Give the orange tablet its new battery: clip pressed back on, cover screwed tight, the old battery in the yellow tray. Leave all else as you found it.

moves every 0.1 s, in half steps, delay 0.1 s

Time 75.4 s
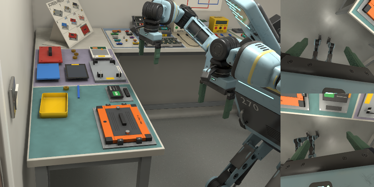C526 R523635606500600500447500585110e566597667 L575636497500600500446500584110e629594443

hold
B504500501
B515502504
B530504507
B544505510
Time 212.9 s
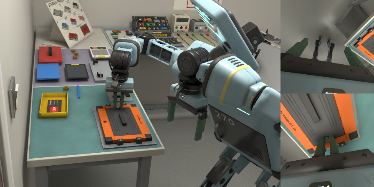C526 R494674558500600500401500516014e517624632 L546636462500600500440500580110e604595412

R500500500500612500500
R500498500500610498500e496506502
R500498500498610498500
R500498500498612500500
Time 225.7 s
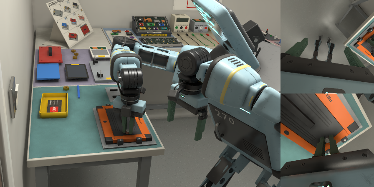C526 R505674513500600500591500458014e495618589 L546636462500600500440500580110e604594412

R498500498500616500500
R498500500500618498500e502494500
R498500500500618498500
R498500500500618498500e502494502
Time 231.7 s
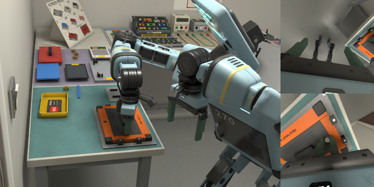C526 R505674512501600500470500405015e495615589 L546636462500600500440500580110e604594412

R498500502500612500500
R498500502500612500500e502494500
R498500502502612498500
R500500502502612498500e500496496
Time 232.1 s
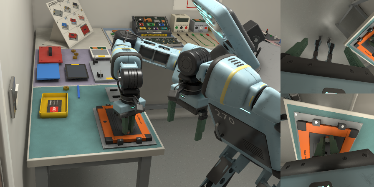C526 R505674512501600499408500460015e495613589 L546637462500600500440500580110e604594412

R500500502502612500500
R500500502502612500500
R500500502502614498500e502490498
R500500502500614498500
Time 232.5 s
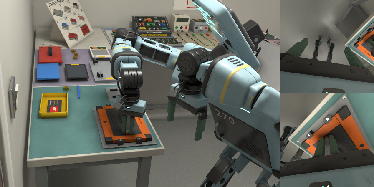C526 R505674512500600500410500543015e496611589 L546637462500600500440500580110e604594412

R500500502500612498500e502496500
R500500502502612498500
R500500502502612498500e500496496
R500500500502612500500
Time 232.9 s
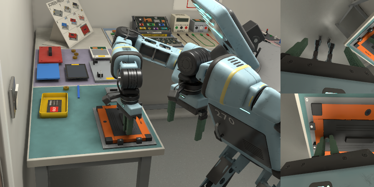C526 R505674512501600500473501596015e496610589 L546636462500600500440500580110e604594412

R500500500500614500500
R500500502500618500500e504488500
R500500502502618498500
R500500502502610498500e502492498
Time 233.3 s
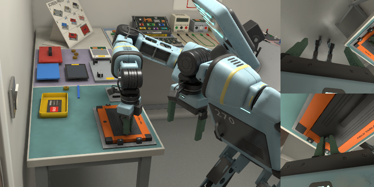C526 R505674512501600500566500576015e497607588 L546636462500600500440500580110e604594412

R500500500500568500500
R500500500500524500500
hold
hold
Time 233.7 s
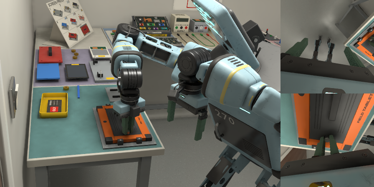C526 R505674512500600499580500561015e497606588 L546636462500600500440500580110e604594412

R500500500500450500510
R500500500500400502506e496514502
R500500500500384502500
R500500500500382500500
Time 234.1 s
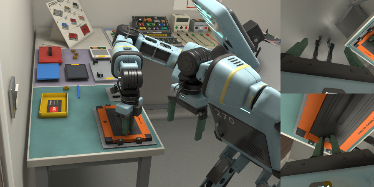C526 R505674513500600500532500595021e496608588 L546636462500600500440500580110e604594412

R500500500500384500500e498510502
R500500500498386500500
R500500500498388500500
R500500500500388502500e498508502
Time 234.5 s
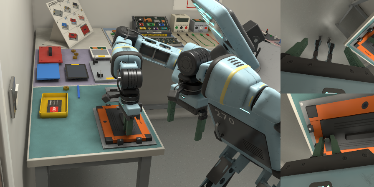C526 R505674513501600499448501586021e496610589 L546636462500600500440500580110e604594412

R500500500500388502500
R500500500500388500500e498510502
R500500500500388500500
R500500500500386500500e498508502
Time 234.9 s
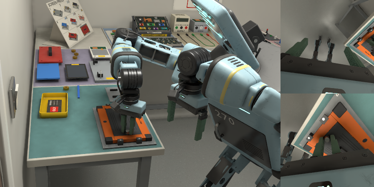C526 R505674513501600500401501517021e496612589 L546636462500600500440500580110e604595412

R500500500498386502500
R500500500498388502500e498512502
R500500500500388502500
R498502500500388500500
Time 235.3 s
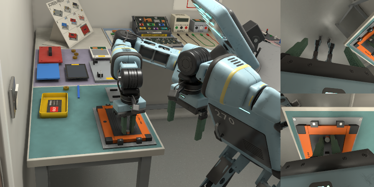C526 R505674513500600499423500437021e495613589 L546636462499600500440500580110e604594412

R500500500500388500500e498510500
R500498500500388502500
R500500500498388502500
R500500500498388500500e500506500
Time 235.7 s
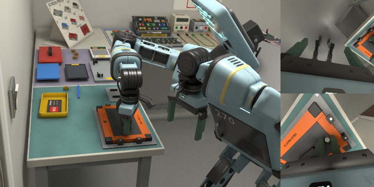C526 R505674513500600499497499400021e495615589 L546636462500600500440500580110e604594412

R500500500500388500500
R500500500500388502500e498510502
R500500500498388502500
R500502500500388500500e498508500
